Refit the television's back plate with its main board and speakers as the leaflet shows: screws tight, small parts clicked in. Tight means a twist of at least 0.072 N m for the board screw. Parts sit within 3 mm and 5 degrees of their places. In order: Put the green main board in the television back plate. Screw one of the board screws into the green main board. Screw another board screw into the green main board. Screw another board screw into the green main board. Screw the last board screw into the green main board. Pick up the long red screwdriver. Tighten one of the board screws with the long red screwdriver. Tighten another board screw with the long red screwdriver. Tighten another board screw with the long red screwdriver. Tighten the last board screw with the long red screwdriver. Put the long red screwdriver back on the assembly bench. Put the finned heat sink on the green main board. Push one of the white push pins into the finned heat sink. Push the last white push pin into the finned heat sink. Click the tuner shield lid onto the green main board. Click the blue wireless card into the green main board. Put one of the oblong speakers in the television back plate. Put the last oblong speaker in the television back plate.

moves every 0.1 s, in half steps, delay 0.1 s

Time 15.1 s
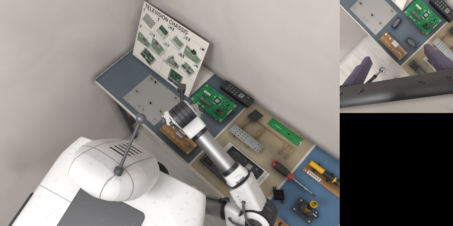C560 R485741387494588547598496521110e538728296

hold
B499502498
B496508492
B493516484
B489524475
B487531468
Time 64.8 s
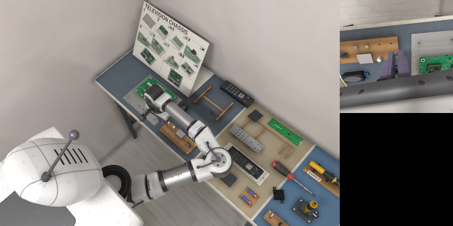C560 R457804415500600498419501558008e514749344

R435490594502446501500
R438496593502442501500
R438500593500442500500
R438502593500442500500
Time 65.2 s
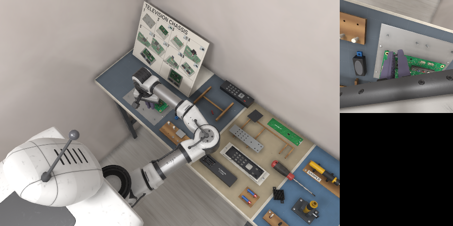C560 R444802434500600498403500524008e506748366

R437506595503444499500
R438512593503448499500
R440520590502456501500
R447526580500464500500
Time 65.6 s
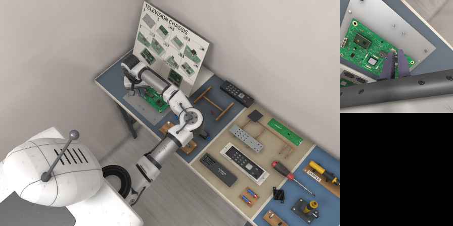C560 R432803453500600498401500487008e493749384

R457534568500474500500
R472536544503484499500
R487534525503492499500
R497522508
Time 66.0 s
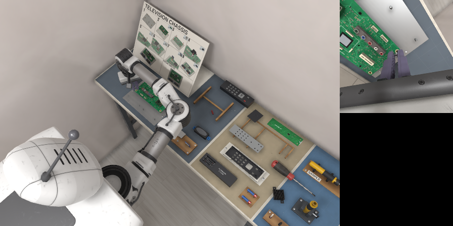C560 R424810465500600498404500471008e480753396

R499510502
hold
hold
hold
R502508501500494500500
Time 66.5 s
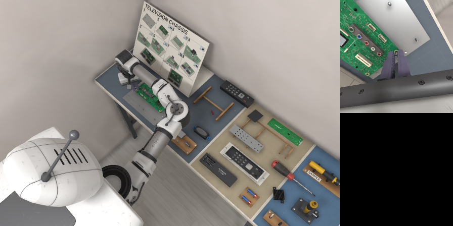C560 R424812465501600499405500470008e480754396

R502516501500488500500
R500516500500490500500
hold
hold
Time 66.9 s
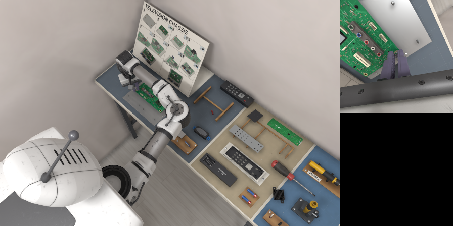C560 R424813465501600499406500465008e480755396

R500498500
R500490500
R500492500
hold
R500504500
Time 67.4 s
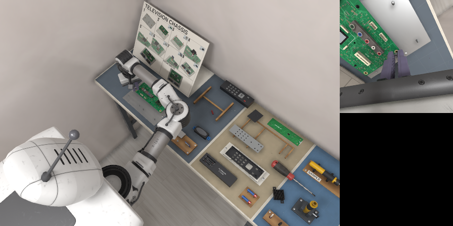C560 R424812465501600499406500465008e480754396

R500502500
hold
hold
R500502500
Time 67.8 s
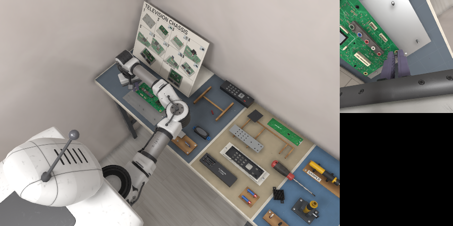C560 R424812465501600499406500465008e480754396

R500504500
R500508500
R500510500
hold
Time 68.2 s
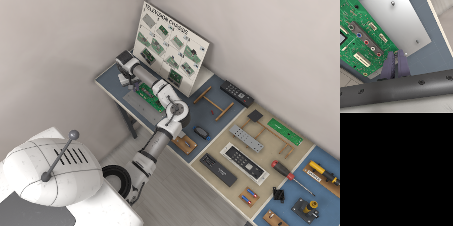C560 R424813465501600499406500465008e480755396

hold
hold
R500502500
R500504500500506500500
R500504500500546500500
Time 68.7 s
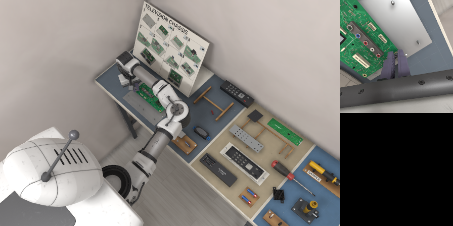C560 R424814465501600499406500465008e480755396

R500502500500592500500e499508502
R500502500500620500500
R500502500500624500500
R500502500501624498500
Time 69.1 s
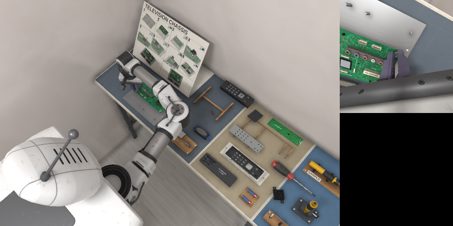C560 R424814465500600498403501526008e480756396

R500502500501626498500
R500502500502626501500
R500502500502626501500
R500502500500624500500
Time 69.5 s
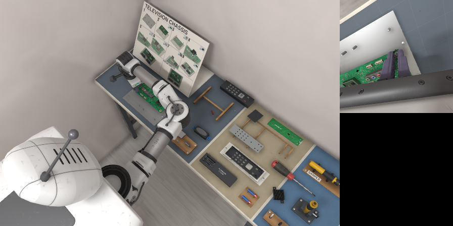C560 R424814465500600499457501590008e480755396

R500502500500624500500
R500502500500626500500
R500502500501626498500e500506500
R500502500501626498500
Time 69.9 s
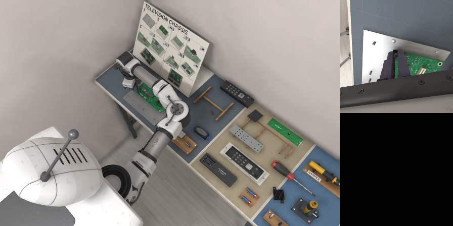C560 R424814465500600499540501592008e480754396

R500502500500626500500
R499502502500626500500
R500502500500624500500
R500502500500624500500
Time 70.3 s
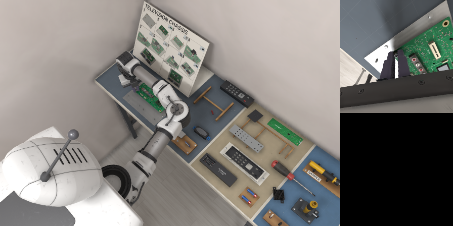C560 R424814465500600498596500529008e480755396

R500502500501626498500
R500502500501626498500
R500502500501626498500
R500502500500624500500
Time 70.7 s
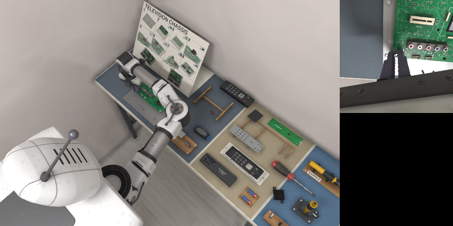C560 R424814465501600499584499446008e480754396

R500502500500624500500
R500502500500626500500
R500502500500626500500
R500502500500626500500
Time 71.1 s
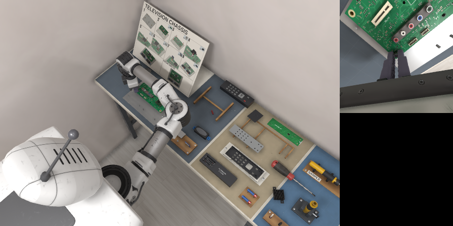C560 R424815465500600499514499401008e480752396

R500502500501618498500e500502500
R500502500501578498500
R500502500500532500500
hold
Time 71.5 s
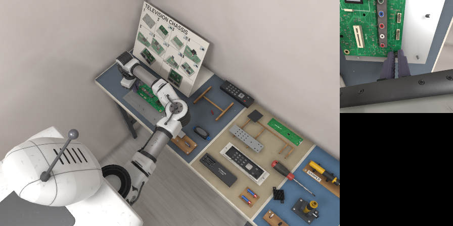C560 R424815465501600499450499413008e480752396

hold
R500502500500500500510
R500502500500500500506
hold
hold
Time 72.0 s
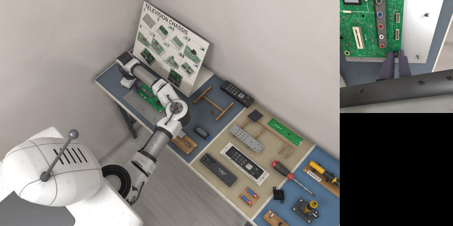C560 R424815465500600499450499414017e480752396

R500498500500472500500
R500498500500426500500
R500498500499388502500
R500498500499374502500
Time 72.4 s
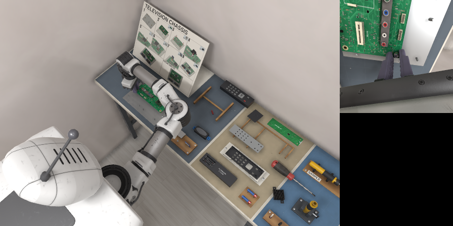C560 R424815465500600499469499405014e480752396

R499498502500370500500
R499498502500370500500
R500500500500370500500
R500500500500372500500
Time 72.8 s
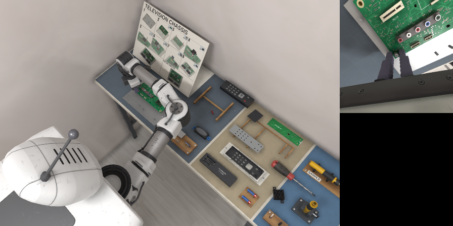C560 R424814465500600498554498416014e480753396

R500500500500370500500
R500498500499370502500e499508502
R500500500499370502500
R500500500500372500500
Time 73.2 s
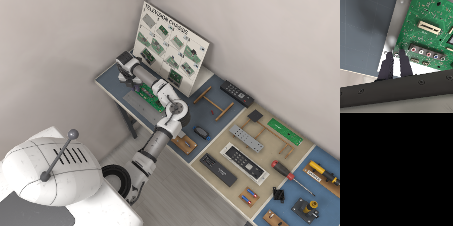C560 R424814465500600498599499489014e480753396

R500500500500372500500
R500500500500370500500
R500500500499370502500
R500500500499370502500
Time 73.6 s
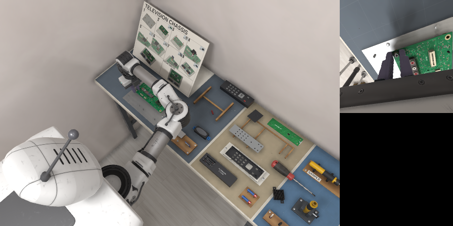C560 R424814465501600498572501570014e480754396

R500500500499372502500
R500500500500372500500e500508500
R500500500500370500500
R500502500500370500500
